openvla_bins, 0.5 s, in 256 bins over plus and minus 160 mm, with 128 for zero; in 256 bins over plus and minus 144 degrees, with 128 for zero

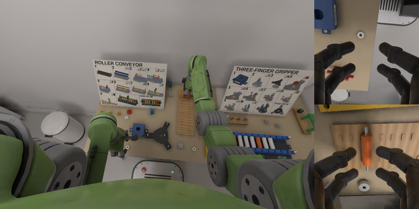R 197 -79 883, 0 47 88, -10 88 -46, 27, tips 18 -22 146, 18 21 147, -18 21 147, -18 -21 146. L -165 190 637, 0 47 88, -2 88 -47, 33, tips 18 25 146, 18 -25 147, -18 -25 147, -18 25 147. Base. Camera 813, 0 -47 -88

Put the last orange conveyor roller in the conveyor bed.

128 141 152 128 128 128 35 128 131 127 128 122 126 128 122 126 128 133 126 128 128 128 128 128 128 67 128 128 128 128 128 128 128 128 128 128 128 128 128 128 128
